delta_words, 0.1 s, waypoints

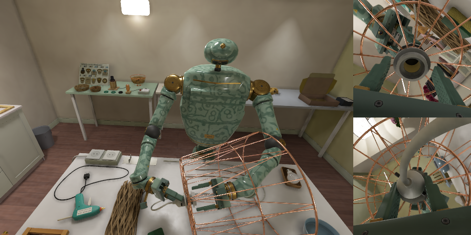R 37 630 414, 88 0 -47, 12 96 24, 38. L 104 621 418, -98 15 -15, 20 45 -87, 68. Base. Camera 794, 2 51 86, 100 -3 0

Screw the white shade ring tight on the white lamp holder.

R right 0 cw 1 close 38 L right 0 tipaway 39 ccw 6 tipleft 6 B500500500
